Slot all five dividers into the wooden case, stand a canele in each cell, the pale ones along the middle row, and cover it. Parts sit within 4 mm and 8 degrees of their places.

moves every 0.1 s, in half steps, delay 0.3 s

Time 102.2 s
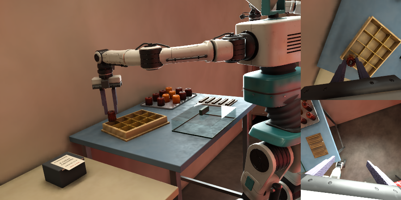C516 R648568676500600500589500545128e716516648 L444608572500600500600500493036e498539520

L502522501500500503500
L500510500
L498502499
L500500500
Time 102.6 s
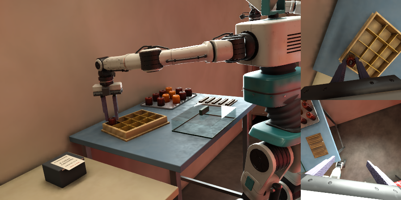C516 R648568676500600500589500545128e716516648 L444616573501600500600499493036e498542521

hold
L500500500500500500513
hold
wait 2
L500498500
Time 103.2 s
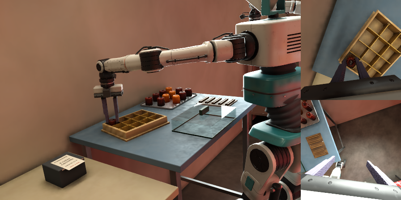C516 R648568676500600500589500545128e716516648 L444618573499600500600501493036e498542520

L500488500
L503476503
L517466517
L533462532
